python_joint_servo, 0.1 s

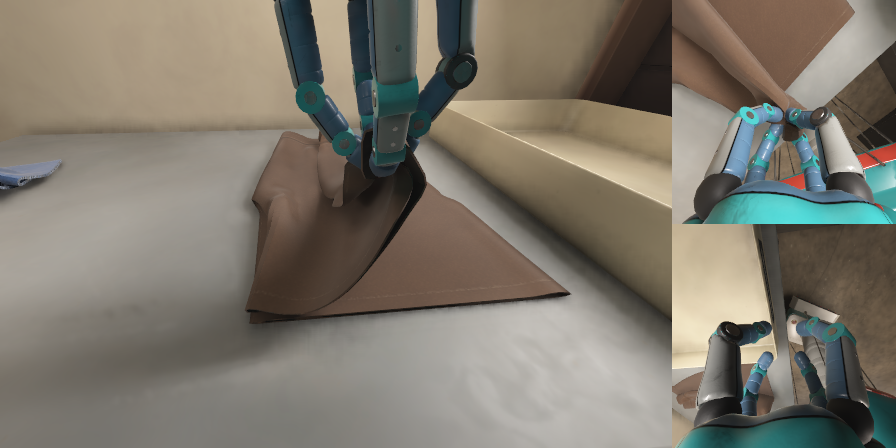R joints 71 86 -46 119 -74 101 77, 379 -346 1011, 0 1 -100, -92 40 0, 40, tips 0 -27 123, 27 0 123, 0 27 123, -27 0 123. L joints 95 44 -73 131 -86 79 43, 300 67 937, 5 -13 -99, 43 -89 14, 2, tips 0 10 122, 10 0 121, 0 -6 122, -10 0 123. Torso joints 378. Base. Head 23 35. Camera 158 34 985, 75 32 -58, 39 -92 0
right.servo_j([1.245, 1.494, -0.801, 2.083, -1.288, 1.758, 1.341])
right.gripper.move(0.040)
right.move_thumb(0.000, -0.027, 0.123)
right.move_index(0.027, 0.000, 0.123)
right.move_middle(0.000, 0.027, 0.123)
right.move_ring(-0.027, 0.000, 0.123)
left.servo_j([1.658, 0.775, -1.277, 2.295, -1.508, 1.379, 0.748])
left.gripper.move(0.002)
left.move_thumb(0.000, 0.010, 0.122)
left.move_index(0.010, 0.000, 0.121)
left.move_middle(0.000, -0.006, 0.122)
left.move_ring(-0.010, 0.000, 0.123)
torso.move(0.378)
base.move(0.000, 0.000, 0.000)
head.move(0.400, 0.619)

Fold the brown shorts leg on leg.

right.servo_j([1.243, 1.495, -0.802, 2.081, -1.288, 1.757, 1.338])
right.gripper.move(0.041)
right.move_ring(-0.028, 0.000, 0.123)
left.servo_j([1.666, 0.734, -1.294, 2.247, -1.494, 1.399, 0.737])
left.gripper.move(0.000)
left.move_thumb(0.000, -0.012, 0.106)
left.move_index(-0.018, 0.000, 0.097)
left.move_middle(0.000, 0.025, 0.094)
left.move_ring(0.025, 0.000, 0.094)
